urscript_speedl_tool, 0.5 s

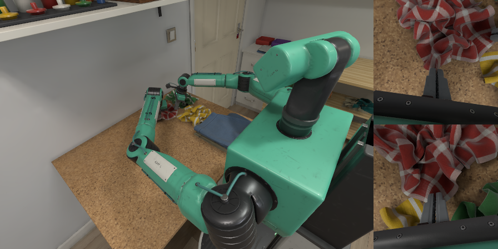R -107 735 1019, -33 94 -7, -20 0 98, 3. L -205 698 886, -7 94 32, 97 -1 24, 2. Base. Camera 1555, -3 66 75, 100 4 0

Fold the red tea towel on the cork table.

speedl(in_tool([0.058, -0.065, -0.147, -0.01, 0.02, 0.07]), a=5) # right
rq_move(255) # right
speedl(in_tool([-0.015, -0.043, -0.101, -0.02, 0.02, 0.02]), a=5) # left
rq_move(253) # left
set_base([0.000, 0.000, 0.000])
